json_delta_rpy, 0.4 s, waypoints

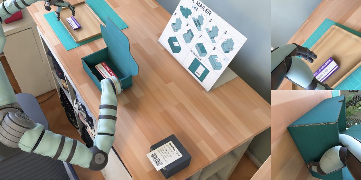R 544 -110 20, 54 -4 -84, 4 100 -2, 5, tips 11 30 104, 18 47 104, 4 48 105. L 509 422 99, 0 -1 -100, -100 0 0, 73, tips 13 4 105, 17 -82 105, 3 -82 105. Base. Camera 143 -912 1108, 33 54 -78, 86 -52 0

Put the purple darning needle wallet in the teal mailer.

{"right": {"position": {"x": 0.3, "y": 0.6, "z": -0.2}, "rotation": {"roll": 0.0, "pitch": -0.4, "yaw": 0.0}, "grip": 0.00, "thumb": {"thumb_x": 1.1, "thumb_y": 16.4, "thumb_z": -6.3}, "index": {"index_x": -0.6, "index_y": -8.5, "index_z": -3.4}, "middle": {"middle_x": 0.2, "middle_y": -5.6, "middle_z": -2.4}}, "left": {"position": {"x": -2.7, "y": 39.3, "z": -6.1}, "rotation": {"roll": 0.4, "pitch": 0.1, "yaw": 0.2}, "thumb": {"thumb_x": 0.1, "thumb_y": 0.4, "thumb_z": 0.0}, "index": {"index_x": -0.1, "index_y": 0.8, "index_z": 0.0}, "middle": {"middle_x": 0.1, "middle_y": 0.6, "middle_z": 0.0}}, "base": {"forward": 0.0, "left": 0.2, "turn_left": 0.0}}
